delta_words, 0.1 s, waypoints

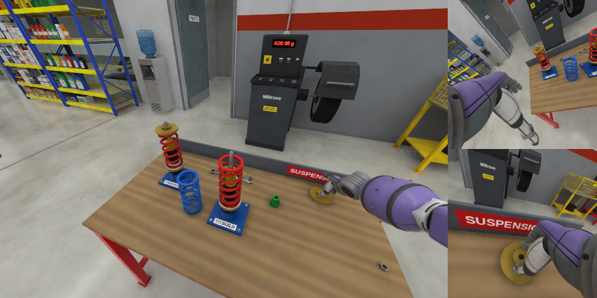R 437 570 470, -21 96 20, 68 0 73, 21, tips 15 21 125, 15 71 126, 6 43 74, -10 40 66. L -425 178 172, 0 100 0, 0 0 -100, 96, tips 15 12 123, 21 -106 124, 4 -106 125, -13 -107 122. Base. Head 0 36. Camera 603, 0 58 81, 100 0 0

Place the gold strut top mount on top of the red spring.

R right 0 ccw 1 close 16t502527492i504474491m500500498r500500497 B500500500 E505500
